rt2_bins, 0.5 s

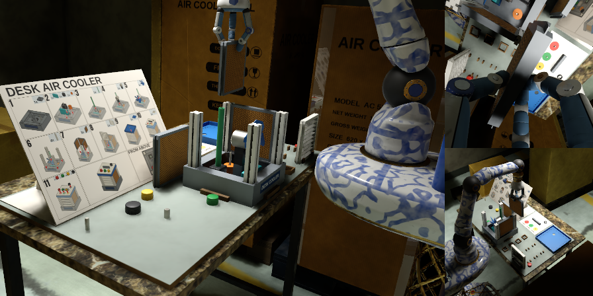R 510 40 361, -4 0 -100, 100 0 -4, 10, tips 0 -20 146, 10 6 143, -3 6 145. Base. Camera -36 998 437, 48 -82 -32, -85 -52 6

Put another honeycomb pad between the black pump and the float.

0 121 199 117 127 131 128 255 128 129 127 129 128 128 127 128 128 128 128 128
